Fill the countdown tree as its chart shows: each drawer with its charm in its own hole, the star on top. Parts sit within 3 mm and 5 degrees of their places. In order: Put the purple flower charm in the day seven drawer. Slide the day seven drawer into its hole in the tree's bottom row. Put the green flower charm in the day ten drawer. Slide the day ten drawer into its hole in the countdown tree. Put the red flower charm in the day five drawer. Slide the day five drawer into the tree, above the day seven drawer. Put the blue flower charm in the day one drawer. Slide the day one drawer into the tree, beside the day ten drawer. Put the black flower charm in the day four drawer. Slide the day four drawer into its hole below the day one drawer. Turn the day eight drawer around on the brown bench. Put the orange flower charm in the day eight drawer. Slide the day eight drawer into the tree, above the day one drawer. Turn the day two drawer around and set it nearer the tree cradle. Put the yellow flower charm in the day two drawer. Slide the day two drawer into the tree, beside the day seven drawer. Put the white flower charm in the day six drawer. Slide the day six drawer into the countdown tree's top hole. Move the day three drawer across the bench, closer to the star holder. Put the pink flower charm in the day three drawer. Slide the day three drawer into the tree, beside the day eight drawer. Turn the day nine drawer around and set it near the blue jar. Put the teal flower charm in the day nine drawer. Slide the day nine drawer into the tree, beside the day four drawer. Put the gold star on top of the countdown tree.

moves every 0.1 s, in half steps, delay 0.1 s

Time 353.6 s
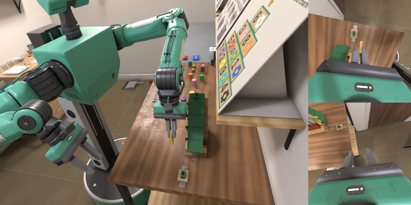C536 R440616335549586488476500403040e322585325 L496628372494597475403501524006e515558474

L504408574e515448569
L533414572e517462573
L558422569501498502500e517474573
L575432563e515486567
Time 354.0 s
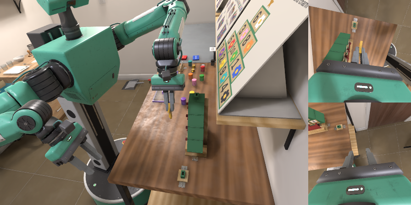C536 R440616334549586488476500403040e322585325 L499609387494597475403501524006e518546490

L584440557e513492559
L588450552e510496551
L584460547
L564482535
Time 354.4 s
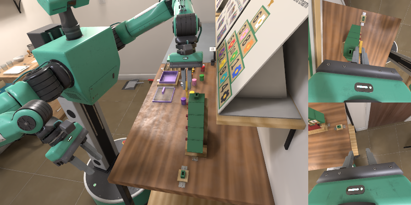C536 R440616335549586488476500403040e322585325 L518598399494597475403500523006e521544505

L538500521
L517506511
hold
hold
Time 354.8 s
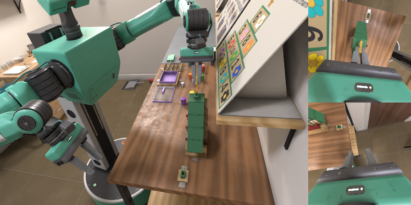C536 R440616334549586488476500403040e322585325 L525597403494597475403500523006e522546509

hold
hold
L497500502500502500500
L496504501
L497508502
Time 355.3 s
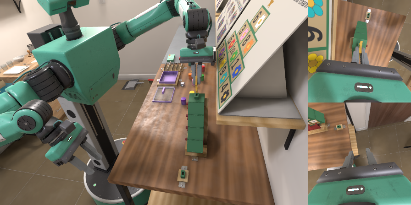C536 R440616335549586488476500403040e322585325 L525597403494597475403500524006e522546509

L498508504
L499504503
hold
hold
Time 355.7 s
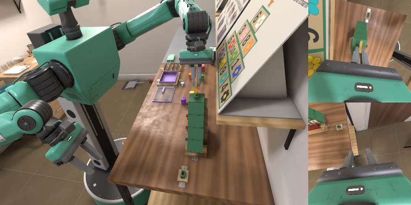C536 R440616334549586488476500403040e322585325 L525599402494597475403500524006e523546509

hold
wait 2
L498498504500502500500
L498500504
L499502503
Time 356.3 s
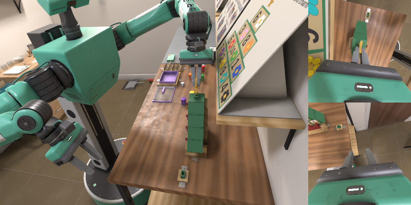C536 R440616334549586488476500403040e322585325 L525599402493597475403500525006e523547509

L499502503
hold
L498502504
hold
